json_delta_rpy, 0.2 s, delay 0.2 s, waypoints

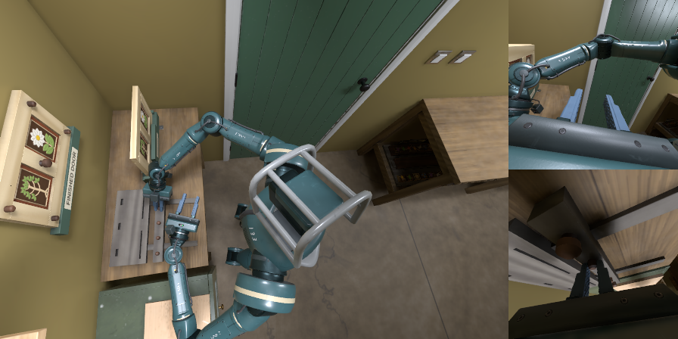R 524 0 47, -4 60 -80, -100 -7 0, 15. L 363 -39 239, -1 -100 0, -100 1 0, 40. Base. Camera 200 132 1132, -6 -36 -93, -97 -19 13

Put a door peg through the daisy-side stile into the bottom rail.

{"right": {"position": {"x": -0.1, "y": -4.8, "z": 40.8}, "grip": 0.00}, "left": {"position": {"x": -0.6, "y": 0.4, "z": -0.2}, "rotation": {"roll": 0.6, "pitch": 0.5, "yaw": -0.2}}, "base": {"forward": 0.2, "left": -0.3, "turn_left": 0.0}}
